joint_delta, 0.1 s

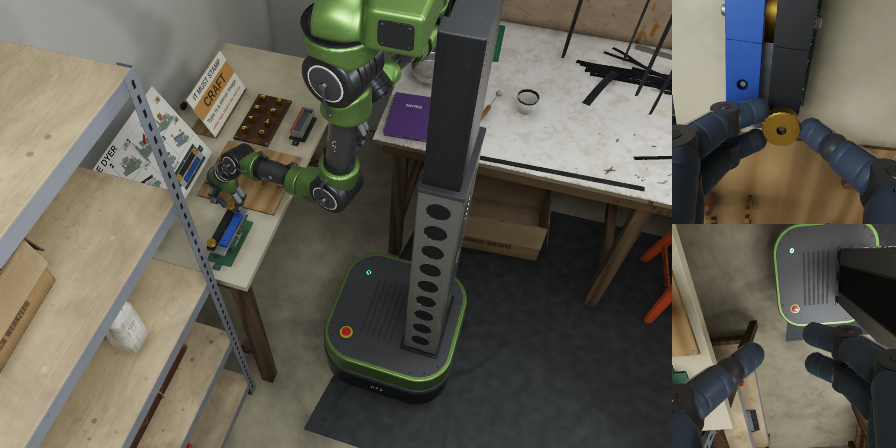R joints -76 -37 136 -39 -87 -107, 194 -77 1051, 0 0 -100, -100 -1 0, 27, tips 0 -22 146, 12 21 147, -12 22 146. L joints -15 0 78 -17 -41 -153, 508 128 874, 0 0 -100, 100 4 0, 21, tips 0 19 145, 12 -18 146, -12 -19 146. Torso joints 840. Base. Camera -238 1089 2369, 23 -54 -81, -94 -34 -4

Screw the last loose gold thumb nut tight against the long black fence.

R500500500500500500501t500501499i500500500m500500500 L459529468311357875505t500502500i500498500m500497500 B500500500
